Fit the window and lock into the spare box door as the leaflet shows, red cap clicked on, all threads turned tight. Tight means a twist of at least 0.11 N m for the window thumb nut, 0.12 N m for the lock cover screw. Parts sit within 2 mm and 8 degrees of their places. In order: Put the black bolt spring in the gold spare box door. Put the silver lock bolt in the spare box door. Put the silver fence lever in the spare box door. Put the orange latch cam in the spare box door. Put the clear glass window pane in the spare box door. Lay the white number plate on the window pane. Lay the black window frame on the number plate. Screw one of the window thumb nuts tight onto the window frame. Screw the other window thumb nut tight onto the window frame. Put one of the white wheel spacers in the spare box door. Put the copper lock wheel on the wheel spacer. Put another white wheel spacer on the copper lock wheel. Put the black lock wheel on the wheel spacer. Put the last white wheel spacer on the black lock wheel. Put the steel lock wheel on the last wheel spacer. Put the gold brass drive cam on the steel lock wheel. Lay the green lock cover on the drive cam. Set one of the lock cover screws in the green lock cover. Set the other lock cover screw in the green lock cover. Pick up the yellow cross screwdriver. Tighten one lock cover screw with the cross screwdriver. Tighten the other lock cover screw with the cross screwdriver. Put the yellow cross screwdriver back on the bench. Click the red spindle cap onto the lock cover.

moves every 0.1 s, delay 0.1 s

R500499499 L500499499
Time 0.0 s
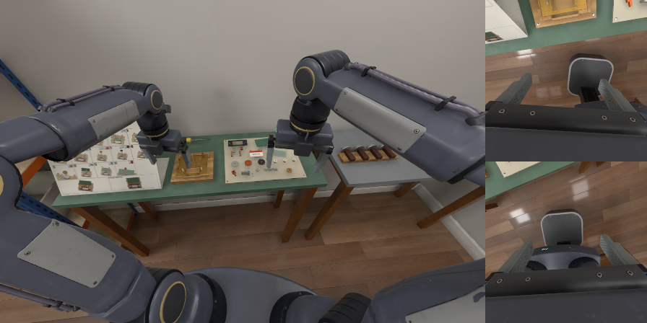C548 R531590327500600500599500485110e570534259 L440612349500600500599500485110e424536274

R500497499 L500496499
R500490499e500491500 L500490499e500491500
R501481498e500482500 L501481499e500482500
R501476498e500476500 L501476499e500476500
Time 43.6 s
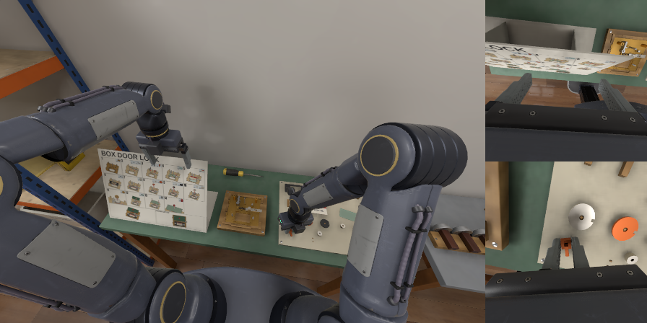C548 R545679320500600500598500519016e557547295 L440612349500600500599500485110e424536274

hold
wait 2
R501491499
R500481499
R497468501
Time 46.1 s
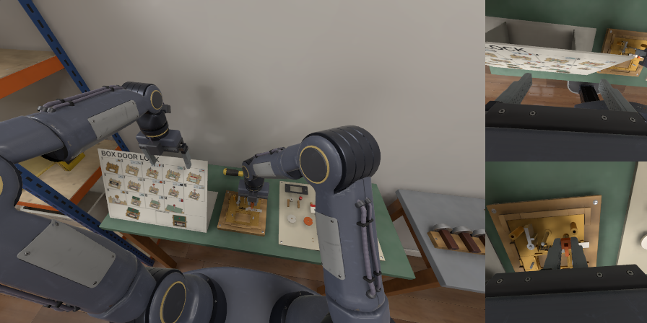C548 R509669345500600500599500485015e535552299 L440612349500600500599500485110e424536274

R501502499
hold
R500501498
hold
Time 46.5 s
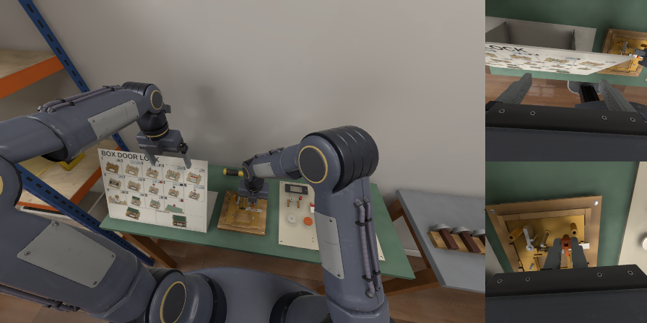C548 R509670345500600500599500484015e535553300 L440612349500600500599500485110e424536274

R501500498
R502500499
R502501500
R501503500
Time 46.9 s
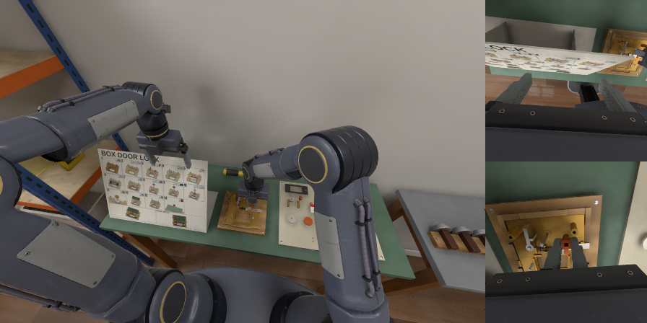C548 R509670345500600500599500485015e535553300 L440612349500600500599500485110e424536274

R500504499
R500505499
R501504499
R501503498
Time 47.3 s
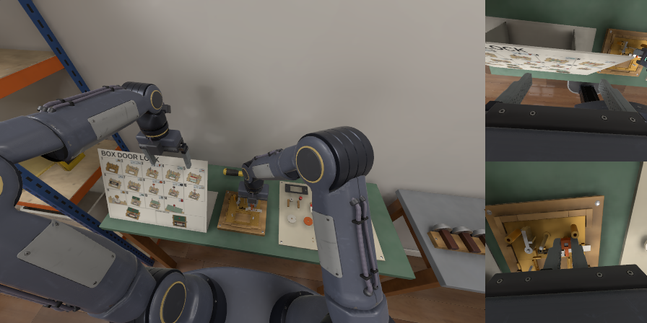C548 R509673345500600500599500484015e534554301 L440612349500600500599500485110e424536274

hold
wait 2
R501499499500500500510
R501499499500500500505
hold
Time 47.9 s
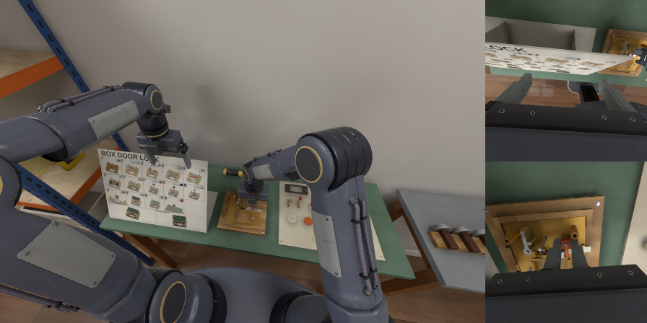C548 R509673345500600500599500484019e534554301 L440612349500600500599500485110e424536274

hold
R500495499
R500488499
R502479499
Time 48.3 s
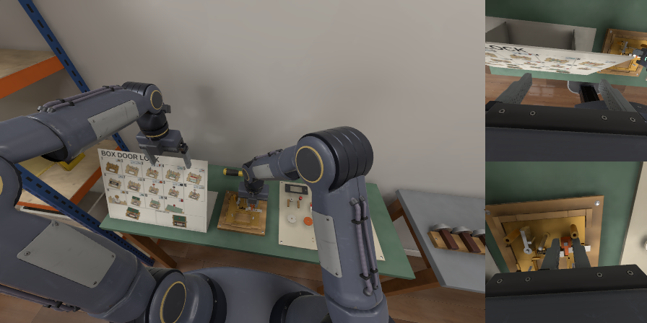C548 R509671345500600500599500484020e535553300 L440612349500600500599500485110e424536274

R507473499
R518475498500501500540
R534486497500503500540
R548495497500504500540
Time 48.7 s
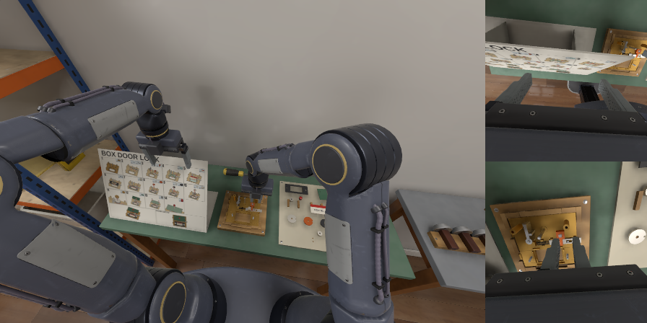C548 R516662344500600500599500483028e541548295 L440612349500600500599500485110e424536274

R557499497500504500540
R559499497500504500534
R559499497500504500500
R559499497500504500500
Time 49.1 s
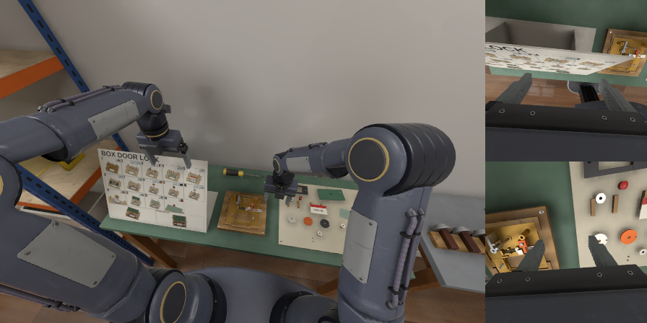C548 R536662343500600500597500478077e551546293 L440612349500600500599500485110e424536274

R557500496500504500500
R559500497500505500500
R559500497500505499500
R558499497500504499500
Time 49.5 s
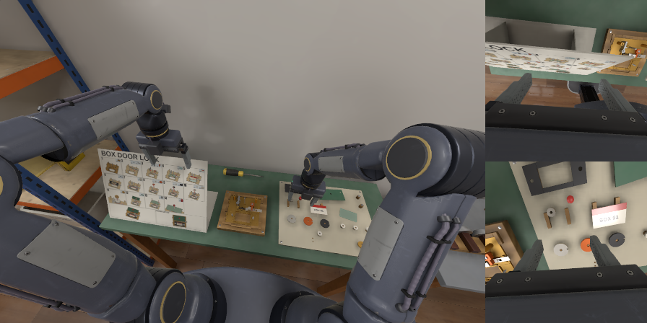C548 R563662342500600500596500471077e566545290 L440612349500600500599500485110e424536274

R558499497500504500500
R558499497500504500500
R558500497500505500500
R557500497500504500500
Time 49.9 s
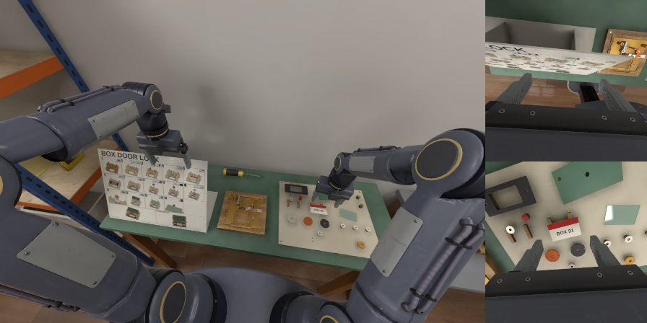C548 R586662341500600500594500465077e576547287 L440612349500600500599500485110e424536274

R557500497500504499500
R553505497500504499500
R545516497500503500500
R530524498500502500500
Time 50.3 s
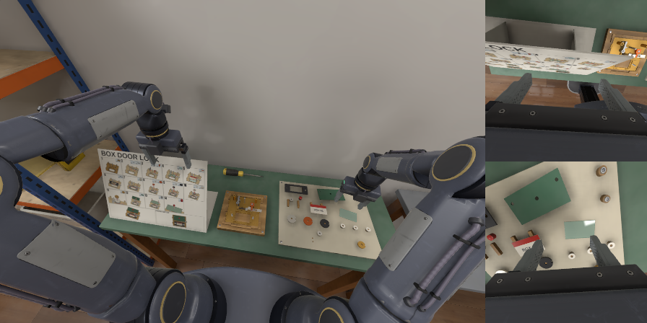C548 R606664340500600500592500461077e583550288 L440612349500600500599500485110e424536274

R516524499
R504515499
R500507499
hold
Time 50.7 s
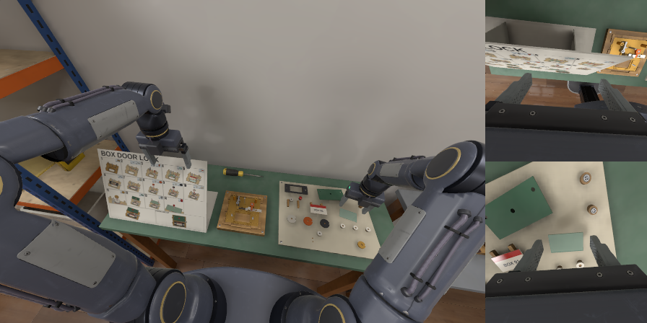C548 R612672339500600500592500460077e588556292 L440612349500600500599500485110e424536274

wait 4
R499499499
hold
R499499499
hold
hold
R499504498
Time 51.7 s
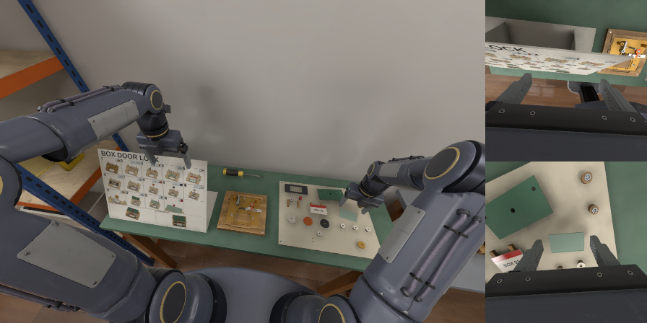C548 R612672340500600500591500460077e588556292 L440612349500600500599500485110e424536274

R499508497
R499514497
R500516499
R500514499
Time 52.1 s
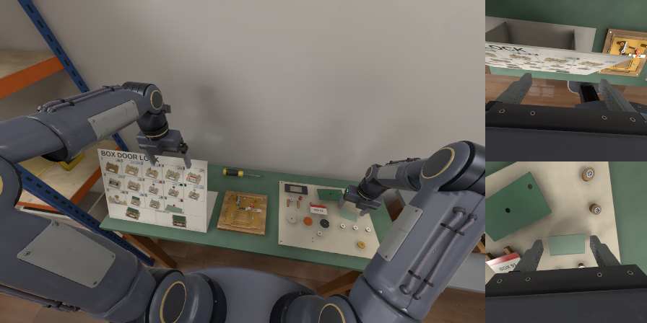C548 R611677339500600499591500460077e589557293 L440612349500600500599500485110e424536274

R500509499
hold
hold
hold
R500500499500500500480
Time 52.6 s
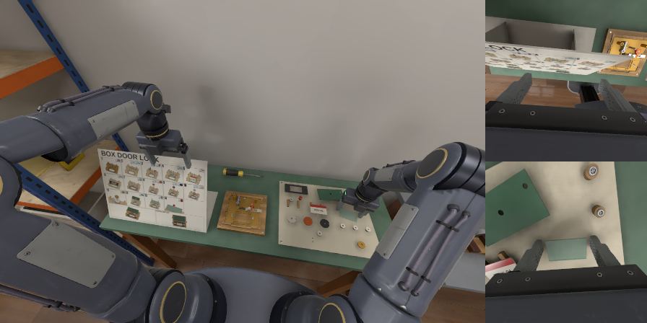C548 R611680339500600500591500460077e590560295 L440612349500600500599500485110e424536274

hold
hold
hold
hold
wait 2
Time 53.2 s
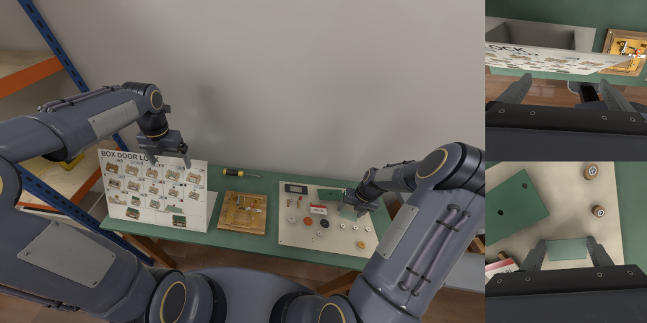C548 R612680339500600500591500460066e590560295 L440612349500600500599500485110e424536274

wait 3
R499492500
R499482500
R496468499
R491460498
R476463498500499500500
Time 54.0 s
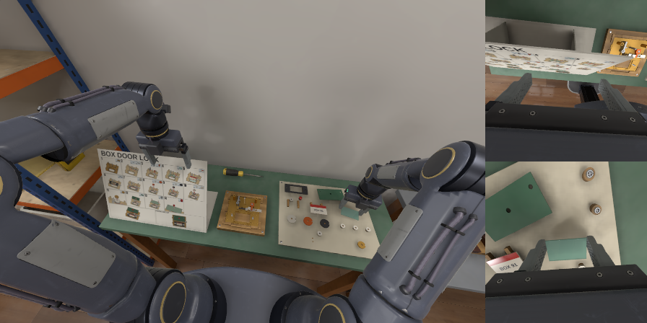C548 R611674339500600500592500460066e588556292 L440612349500600500599500485110e424536274

R461475498500497500500
R449487498500496500500
R444495497500496500500
R442499496500496500500
